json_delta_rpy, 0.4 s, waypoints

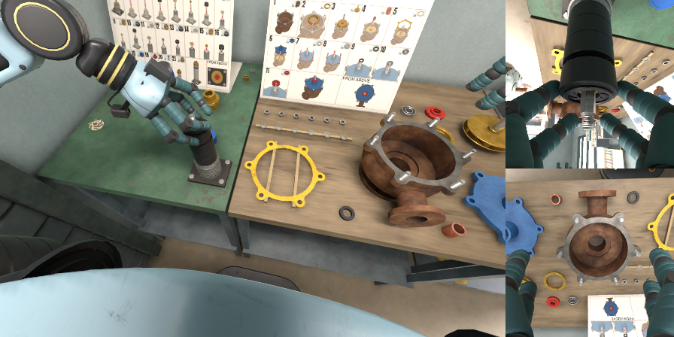R 402 -299 1120, 0 0 -100, 0 100 0, 112, tips 19 -66 131, 19 66 131, -19 66 131, -19 -66 131. L 377 173 1003, 16 -62 -76, 97 26 -1, 49, tips 19 31 131, 19 -34 131, -19 -19 129, -19 19 129. Base. Camera 120 14 1290, 52 11 -85, 21 -98 0

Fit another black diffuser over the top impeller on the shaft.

{"right": {"position": {"x": 0.1, "y": 0.2, "z": 0.0}, "rotation": {"roll": 0.0, "pitch": -0.1, "yaw": 0.0}, "index": {"index_x": 0.0, "index_y": -0.1, "index_z": 0.0}}, "left": {"position": {"x": 0.3, "y": -0.3, "z": -8.8}, "rotation": {"roll": 0.1, "pitch": -0.1, "yaw": 0.0}, "grip": 0.31, "thumb": {"thumb_x": 0.0, "thumb_y": -8.1, "thumb_z": -2.2}, "index": {"index_x": 0.0, "index_y": 13.8, "index_z": -2.9}, "middle": {"middle_x": 0.0, "middle_y": 0.2, "middle_z": -0.1}, "ring": {"ring_x": 0.0, "ring_y": -0.2, "ring_z": -0.1}}, "base": {"forward": -0.1, "left": -0.1, "turn_left": 0.0}}
